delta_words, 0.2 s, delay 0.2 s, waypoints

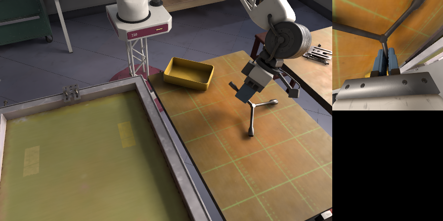R 226 552 540, -45 88 -18, -42 -38 -83, 9. Camera 602, 0 75 66, 100 0 0

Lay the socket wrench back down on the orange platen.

R left 8 down 18 away 3 tipaway 5 cw 6 tipright 16 close 2
